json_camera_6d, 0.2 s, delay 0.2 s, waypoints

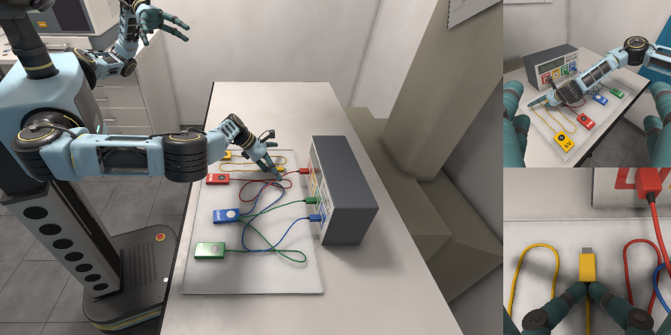R 87 -9 935, 69 53 49, 1 67 -74, 112, tips 19 -92 115, 19 92 115, -19 9 131, -19 -8 131. L -261 -408 797, 62 71 -34, -73 37 -57, 112, tips 19 66 131, 19 -66 131, -19 -66 131, -19 66 131. Base. Camera 1457, 1 -74 -67
{"right": {"position": [0.087, -0.009, 0.935], "rotation": [0.727, -0.511, -0.459, 0.007, 0.673, -0.739], "gripper": 0.112, "thumb": [0.019, -0.092, 0.115], "index": [0.019, 0.092, 0.115], "middle": [-0.019, 0.009, 0.131], "ring": [-0.019, -0.008, 0.131]}, "left": {"position": [-0.261, -0.408, 0.797], "rotation": [0.279, -0.599, -0.750, -0.734, 0.371, -0.569], "gripper": 0.112, "thumb": [0.019, 0.066, 0.131], "index": [0.019, -0.066, 0.131], "middle": [-0.019, -0.066, 0.131], "ring": [-0.019, 0.066, 0.131]}, "base": [0.000, 0.000, 0.000]}

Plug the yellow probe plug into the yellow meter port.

{"right": {"position": [0.087, -0.025, 0.919], "rotation": [0.728, -0.513, -0.455, 0.012, 0.673, -0.739], "gripper": 0.112, "thumb": [0.019, -0.092, 0.115], "index": [0.019, 0.092, 0.115], "middle": [-0.019, -0.005, 0.124], "ring": [-0.019, 0.006, 0.124]}, "left": {"position": [-0.260, -0.407, 0.797], "rotation": [0.278, -0.598, -0.751, -0.734, 0.373, -0.568], "gripper": 0.112, "thumb": [0.019, 0.066, 0.131], "index": [0.019, -0.066, 0.131], "middle": [-0.019, -0.066, 0.131], "ring": [-0.019, 0.066, 0.131]}, "base": [0.000, 0.000, 0.000]}
